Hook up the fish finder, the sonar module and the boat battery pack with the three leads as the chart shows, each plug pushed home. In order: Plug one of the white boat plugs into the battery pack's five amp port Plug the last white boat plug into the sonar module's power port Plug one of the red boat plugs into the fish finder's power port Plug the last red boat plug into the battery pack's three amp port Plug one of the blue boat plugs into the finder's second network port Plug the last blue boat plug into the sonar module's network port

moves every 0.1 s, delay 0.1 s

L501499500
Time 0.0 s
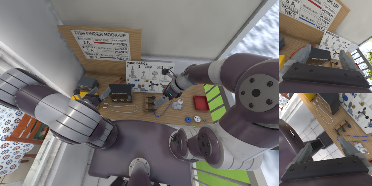C561 R530636315459591502552521583094e553533266 L444645336535529589591466476094e426560282

R501502499 L500502500
R501507499e500508500 L500508500e500508500
R500515500e500516499 L500515499e501515499
R500522500e500522501 L501521499e500522500
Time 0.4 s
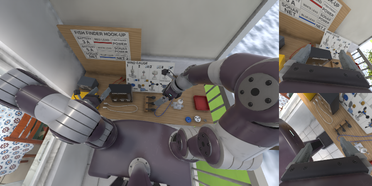C561 R530636315459591502552521583094e553532267 L444646336535529589591466476094e426559283

R501526500e500522504 L501526500e496526502
R501524500e500522503 L501524500e497525502
R500521500e500521500 L500521500e500521500
R501520499e500521499 L500520499e501520499
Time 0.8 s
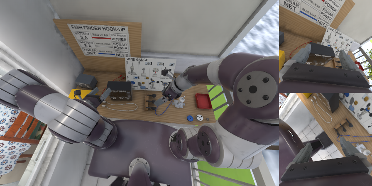C561 R530637315459591502552521583094e553532267 L444647336535529589591466476094e425560283

R501520499e500521499 L501519499e501520500
R501520499e500521499 L501520500e500521500
R500520500e500521499 L501520500e500521500
R500519500e500521498 L501518500e502519499
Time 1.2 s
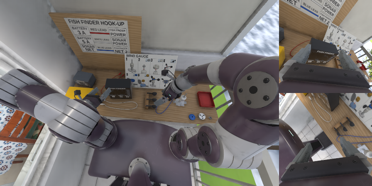C561 R530637315459591502552521583094e553532267 L444647336535529589591466476094e425560283

R501513500e500518495 L500513499e505513497
Re500509496
hold
R500500499
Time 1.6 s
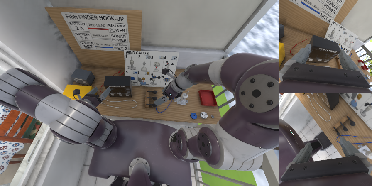C561 R530635315459591502552521583094e553533266 L444645336535529589591466476094e426559282

hold
hold
L501500507499500501460
L500501515496501501460
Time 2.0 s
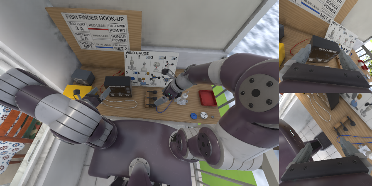C561 R530636315459591502552521583094e553533266 L444645336535530589591466476094e426560282

L500502525493501502460
L500502534490501504460
L502501543487499506460
L504501548485497507486
